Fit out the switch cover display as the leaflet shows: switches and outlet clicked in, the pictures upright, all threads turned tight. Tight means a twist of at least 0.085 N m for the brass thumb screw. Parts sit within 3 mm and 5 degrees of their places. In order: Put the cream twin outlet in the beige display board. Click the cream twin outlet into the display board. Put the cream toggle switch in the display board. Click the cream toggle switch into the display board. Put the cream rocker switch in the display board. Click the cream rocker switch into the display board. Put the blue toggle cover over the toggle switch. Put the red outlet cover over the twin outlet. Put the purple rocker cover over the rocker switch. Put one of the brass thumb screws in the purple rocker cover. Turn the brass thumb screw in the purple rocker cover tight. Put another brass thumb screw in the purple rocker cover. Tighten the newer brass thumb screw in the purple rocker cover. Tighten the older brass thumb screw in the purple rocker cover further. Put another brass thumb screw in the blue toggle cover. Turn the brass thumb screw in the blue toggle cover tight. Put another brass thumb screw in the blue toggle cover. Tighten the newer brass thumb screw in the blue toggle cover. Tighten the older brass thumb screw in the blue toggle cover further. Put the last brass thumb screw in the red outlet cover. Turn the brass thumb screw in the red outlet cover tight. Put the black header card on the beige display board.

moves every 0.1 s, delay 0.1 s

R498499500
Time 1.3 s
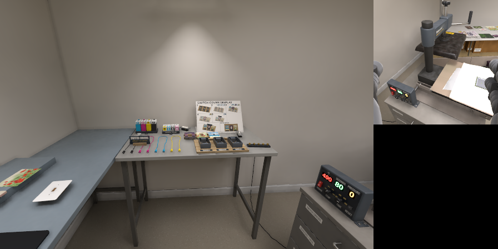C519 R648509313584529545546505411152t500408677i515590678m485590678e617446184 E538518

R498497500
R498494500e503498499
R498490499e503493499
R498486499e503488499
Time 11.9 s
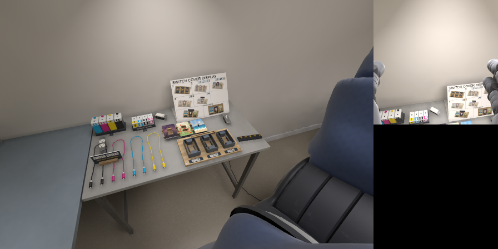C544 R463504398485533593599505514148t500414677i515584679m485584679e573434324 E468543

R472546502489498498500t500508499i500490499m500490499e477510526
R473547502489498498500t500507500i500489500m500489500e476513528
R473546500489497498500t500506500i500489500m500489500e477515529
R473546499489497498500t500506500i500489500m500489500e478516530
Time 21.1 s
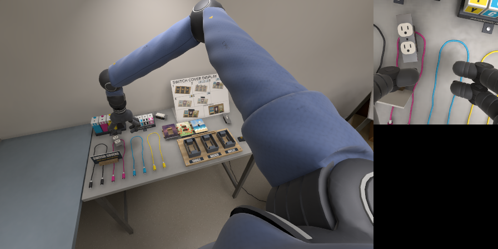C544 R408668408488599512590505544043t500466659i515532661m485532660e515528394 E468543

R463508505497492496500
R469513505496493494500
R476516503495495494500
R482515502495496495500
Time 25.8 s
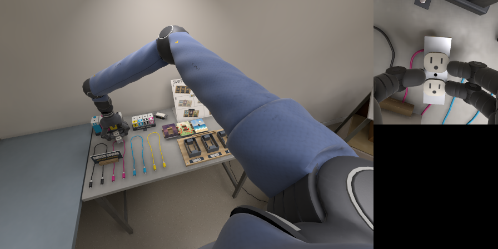C544 R395682412498600503582500557026t500475659i515524660m485524659e492543389 E468543

R554482498508503506500
R557482498508503506500
R557483498507503506500e566485510
R558485497506503505500
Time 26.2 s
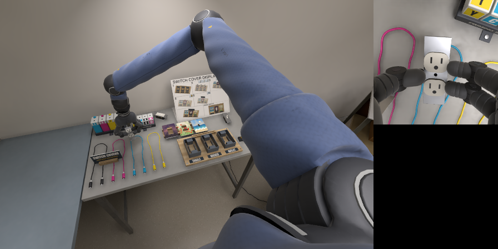C544 R414675412491599514584500554026t500475659i515524660m485524659e520534396 E468543

R560487498506503503500
R561489498505503502500
R561491499504503501500e561497498
R562493499503503500500e559496495
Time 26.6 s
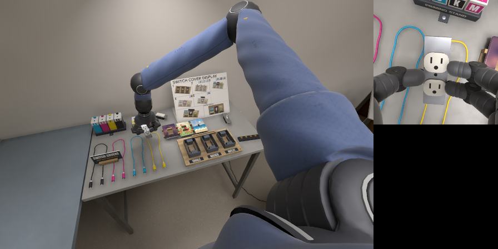C544 R443669412484595525587501549026t500475659i515524660m485524659e548530398 E468543

R561495499502504499500e558499493
R562497499501504499500e557501490
R561497499500504498500
R562498499500503497500
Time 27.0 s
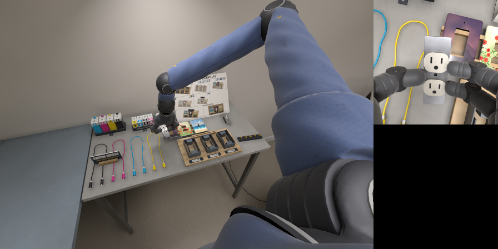C544 R469668412485594529589500545026t500475659i515524660m485524659e574529395 E468543

R562498499499503497500
R562499499498504497500e556506480
R561499500497504497500e555505477
R561499500496503497500e553511475
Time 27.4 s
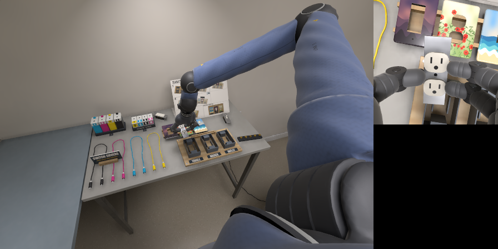C544 R496668412489595529592498540026t500475659i515524660m485524659e599531387 E468543

R561499500495503497500e554513472
R560499501493504497500e551514471
R559500500492504497500e549520470
R557500501491503497500e546530470
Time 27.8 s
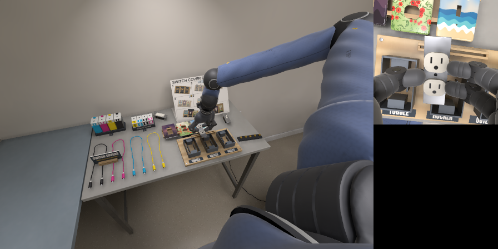C544 R523668412494598521593498536026t500475659i515524660m485524659e623535375 E468543

R555500500491503497500e540536471
R553500501491503497500e532530474
R546500501492502497500
R534500500494502498500
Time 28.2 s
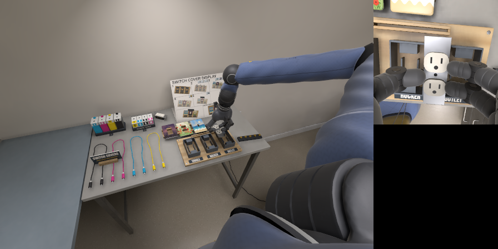C544 R547669412497600508595500532026t500475659i515524660m485524659e641548361 E468543

R523503500495502498500
R516509500497501498500
R509510500498500499500
R504505499499500499500t500509495i500495499
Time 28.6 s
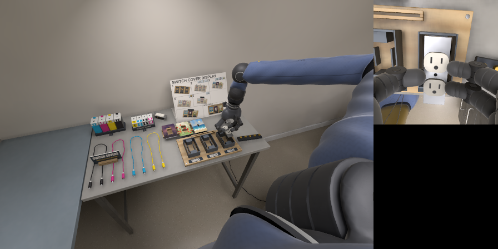C544 R559671413499600500595500530026t500475659i515524660m485524659e645551357 E468543

hold
hold
hold
hold
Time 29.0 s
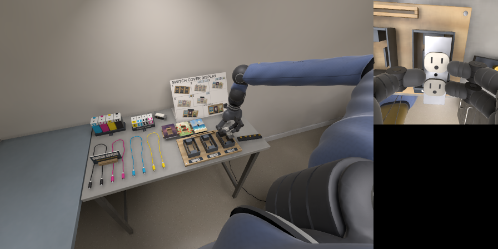C544 R560673413500600499595500530026t500475659i515524660m485524660e645551357 E468543

hold
R499498499
hold
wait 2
R497506497
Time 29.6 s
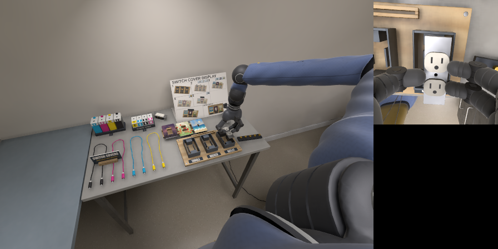C544 R560673413500600499595500530026t500475659i515524660m485524660e645551358 E468543

R495514496
R496518497
R498517498e498508503
R500514498
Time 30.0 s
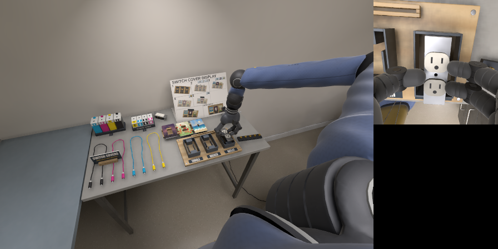C544 R559680412501600499595500530026t500475659i515524660m485524660e643552360 E468543

R500509498t500506497i500496499m500496499
R499503499t500502499i500499500m500498500
Rt500499500i500501500m500501500
Rt500498500i500502500m500502500
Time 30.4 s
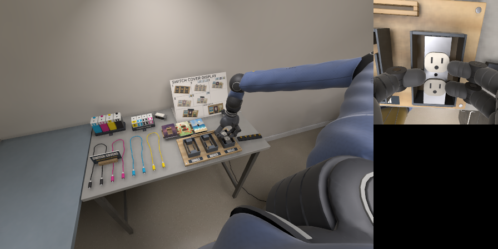C544 R558683412500600499595500530026t500475659i515524661m485524660e642553361 E468543

Rt500496500i500504500m500504500
Rt500496500m500504500
Rt500496500m500502500
Rt500498500m500501500
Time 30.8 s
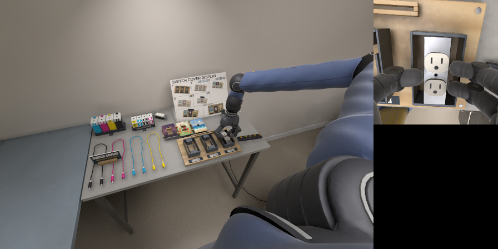C544 R558683412500600500595500530034t500471659i515528661m485528660e642553361 E468543

hold
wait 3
R500493498
R501488498501500500500t500505500i500495499m500496500
R501490498t500513500i500487499m500488500
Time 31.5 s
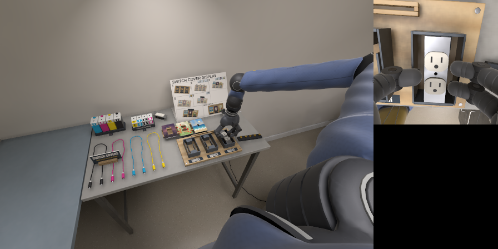C544 R559682412500600500595500530035t500470659i515528661m485528660e643553360 E468543

hold
Rt500507496i500494497m500494497
Rt500497500i500498500m500498500
Rt500499501i500499501m500498501
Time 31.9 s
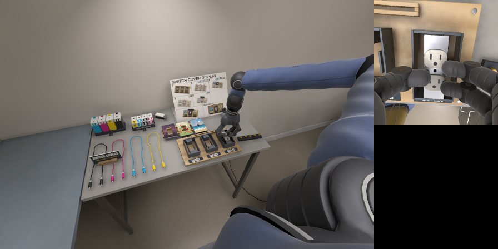C544 R559680412500600500595500530013t500482658i515517659m485518660e643553359 E468543

Rt500500502
Rt500501500i500500501m500499500
Rt500510495i500491496m500492496
Rt500502500i500499500m500499500
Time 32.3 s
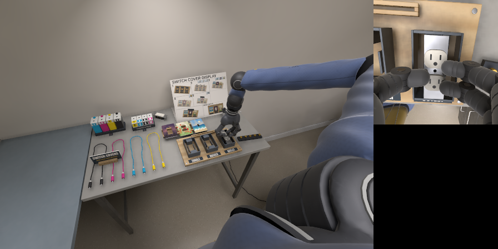C544 R559680412500600500595500530013t500481658i515516660m485516660e643553359 E468543

Rt500506498i500495498m500495498
R499502498t500497503i500503502m500503502
R499505498i500503501
R500507499
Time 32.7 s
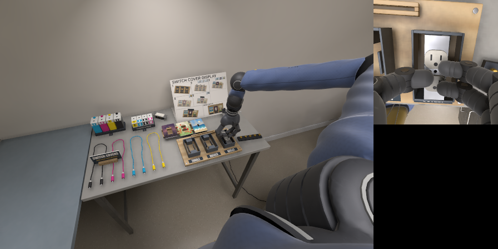C544 R559681412500600500595500530005t500485658i515513659m485513659e643553359 E468543

R500507499
R500510499m500502501
R501513499i500502502m500502502
R501515499i500502503
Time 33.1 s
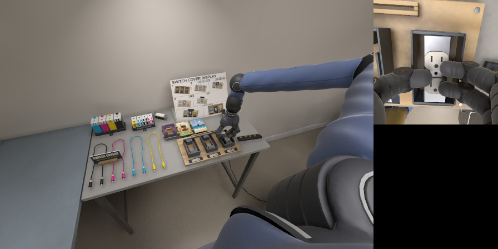C544 R559683413500600501595499530008t500484657i515514658m485515658e643554361 E468543

R501517499t500499501i500503503m500503503
R501518499t500504499i500499501m500499501
Rt500509497i500494500m500495500
Rt500516493i500489497m500489498e502508499
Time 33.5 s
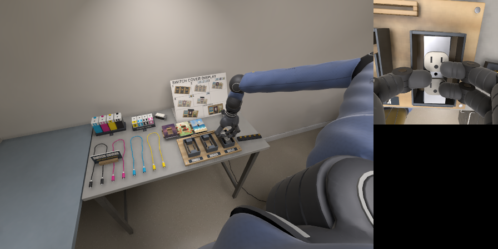C544 R559684414501600501596499530009t500483655i515515656m485515655e642554363 E468543

Rt500521489i500485495m500485495
R502515499t500519491m500488497
R501510499t500508498i500495502m500495502
R500499498t500502502i500499505m500498505
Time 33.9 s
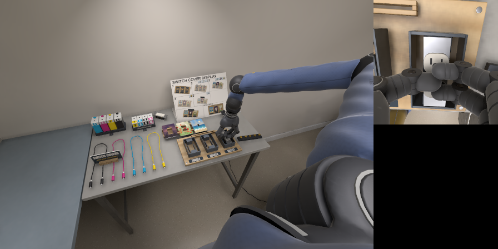C544 R559685413501600501595499530000t500496649i515504650m485505650e642555362 E468543

R501487499500500501500t500501503i500501505m500500505
R502475504503500500500t500494504i500507505m500507505
R503467511506501500500t500483506i500518505m500518505
R504469520511502499500t500474506i500520504m500520504
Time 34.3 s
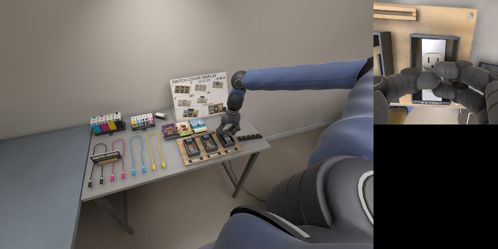C544 R559678414500600503595499530000t500492654i515508656m485508656e644554358 E468543

R507474531514503499500t500476505i500522503m500522503
R510480543513504499500
R512486552511504499500
R512494557505505500500t500498500
